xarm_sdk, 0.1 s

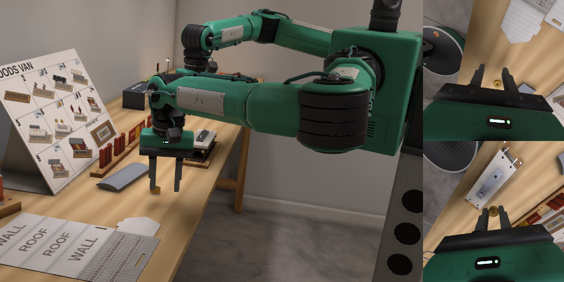R 510 185 123, 0 0 -100, 35 94 0, 24. L 366 541 52, 0 0 -100, 87 50 0, 41. Base. Camera -123 1308 463, 42 -85 -32, -88 -47 8
right.set_servo_cartesian([510.3, 185.4, 123.4, 180.0, -0.2, 159.6])
right.set_gripper_position(185)
left.set_servo_cartesian([365.6, 541.1, 51.5, -179.9, 0.1, 120.0])
left.set_gripper_position(318)
base.move(0.0, 0.0, 0.0)

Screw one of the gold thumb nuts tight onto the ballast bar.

right.set_servo_cartesian([505.2, 184.3, 121.5, 180.1, -0.2, 168.1])
right.set_gripper_position(150)
left.set_servo_cartesian([374.3, 534.3, 60.3, -179.8, 0.1, 116.0])
base.move(0.1, -0.1, 0.0)
